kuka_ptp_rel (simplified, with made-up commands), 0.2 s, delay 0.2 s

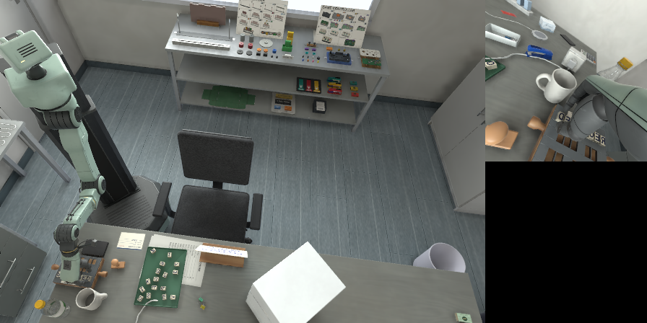R joints 28 12 112 -5 -90 15, 564 -253 77, 2 9 -100, 72 -69 -5, 16, tips 20 32 149, 20 80 151, 8 54 80, -13 50 73. Torso joints 578. Base. Camera 1165 103 1500, -43 35 -84, 57 82 5

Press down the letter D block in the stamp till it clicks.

PTP_REL {A1 -0.11, A2 -0.33, A3 -0.33, A4 -0.09, A5 -0.18, A6 0.25}
GRIP(14.3)
SET_middle({middle_x -0.9, middle_y -0.1, middle_z 1.8})
SET_ring({ring_x 0.0, ring_y -1.2, ring_z 0.8})
